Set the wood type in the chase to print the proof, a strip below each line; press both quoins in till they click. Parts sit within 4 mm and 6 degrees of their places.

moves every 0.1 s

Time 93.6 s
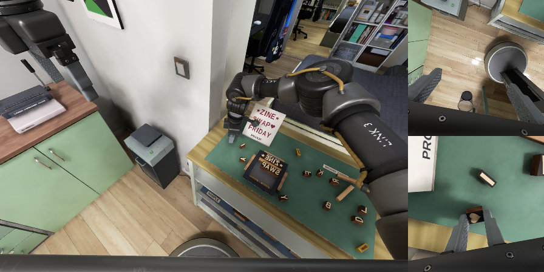C550 R534650371500600500486500401026e570552330 L435547321500600500585500448110e391476274

R500496500
R500491500
R501483499
R503479495500502500500
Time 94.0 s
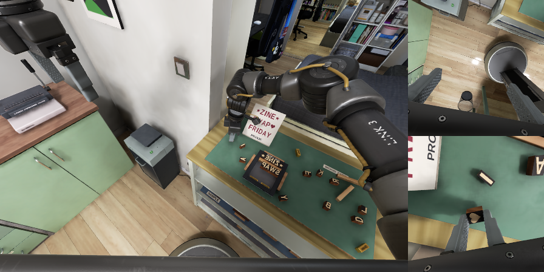C550 R534646371500600500486500401026e571550330 L435547321500600500585500448110e391476274

R510478487500506500500
R519482477500510500500e535482496
R529488466500515500500
R537494456499520500500
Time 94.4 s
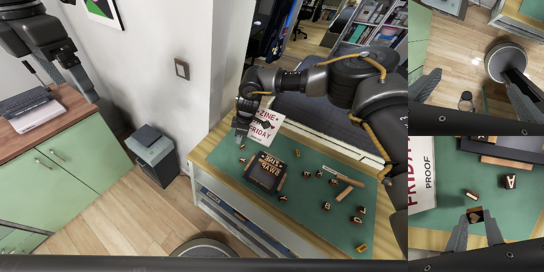C550 R540641363500600501474501403026e584545328 L435548321500600500585500448110e390476275

R540500450499523500500
R540502450499523500500
R534504457499519500500
R526507467499515500500e533503486
